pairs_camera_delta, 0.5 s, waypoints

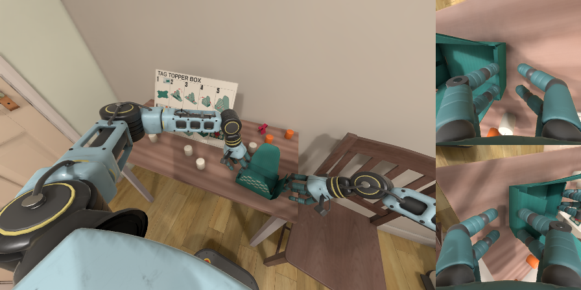R 266 166 538, -53 30 80, -68 -71 -19, 27, tips 19 -22 131, 19 22 131, -19 22 131, -19 -22 131. L 84 89 613, 20 74 64, -83 -22 51, 24, tips 19 20 131, 19 -20 131, -19 -21 131, -19 19 131. Base. Head 27 48. Camera 567, 0 -67 -74

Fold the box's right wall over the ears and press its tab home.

R: position x=-18 y=-14 z=+0 rotation rx=-4.1 ry=+5.2 rz=-4.7 grip=+1 thumb thumb_x=+0 thumb_y=+0 thumb_z=+0 index index_x=+0 index_y=+0 index_z=+0 middle middle_x=+0 middle_y=+1 middle_z=+0 ring ring_x=+0 ring_y=-1 ring_z=+0 | L: position x=-1 y=+4 z=+4 rotation rx=+0.8 ry=-0.7 rz=+0.7 grip=-1 thumb thumb_x=+0 thumb_y=+0 thumb_z=+0 index index_x=+0 index_y=+1 index_z=+1 middle middle_x=+0 middle_y=+0 middle_z=+0 ring ring_x=+0 ring_y=+1 ring_z=+0 | base forward=+0 left=+0 turn_left=+0.0
